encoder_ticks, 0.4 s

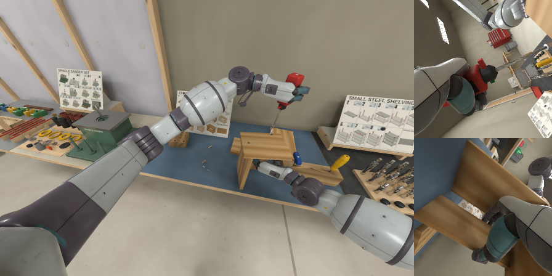R joints 62 59 -68 109 -114 -14 82, 743 -151 923, 98 18 1, -18 98 -2, 73, tips 21 9 153, 30 103 155, 6 103 155. L joints 89 17 -53 81 -50 50 37, 790 -230 1230, 50 -86 -7, 85 51 -11, 0, tips 13 -56 141, 27 -38 131, 8 -43 97. Torso joints 473. Base. Head 13 41. Camera 201 19 1443, 74 17 -65, 22 -98 0
2755,2717,1272,3286,746,1892,2981,73,21,9,153,30,103,155,6,103,155,3059,2236,1444,2973,1481,2613,2471,0,13,-56,141,27,-38,131,8,-43,97,473,0,0,2048,2193,2514

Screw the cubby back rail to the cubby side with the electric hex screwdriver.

2752,2717,1278,3290,751,1897,2973,58,22,52,146,29,75,151,7,88,152,3055,2236,1453,2976,1485,2613,2460,0,18,-76,132,27,-35,128,9,-39,93,473,0,0,2048,2192,2514
